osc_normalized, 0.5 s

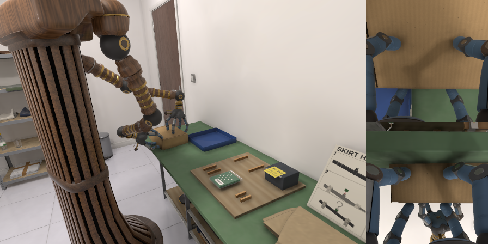R 536 95 60, 81 -37 -46, 59 51 63, 87, tips 0 -54 179, 53 0 179, 0 53 179, -53 0 179. L 726 63 87, -20 7 -98, -38 91 14, 130, tips 0 75 179, 74 -1 178, 0 -76 179, -76 -1 179. Base. Camera -477 -1098 710, 71 63 -32, 64 -76 -8

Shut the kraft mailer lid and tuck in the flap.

[0.068, -0.025, 0.003, 0.009, 0.027, 0.024, 0.15, 0.000, 0.000, 0.000, 0.000, 0.000, 0.000, 0.000, 0.000, 0.000, -0.007, -0.006, 0.002, -0.020, 0.011, -0.005, 0.000, 0.000, 0.000, -0.32, 0.000, 0.000, 0.000, 0.002, 0.006, 0.004, -0.002, 0.008, 0.000, 0.010, 0.010, -0.001, 0.000, 0.000, 0.000]
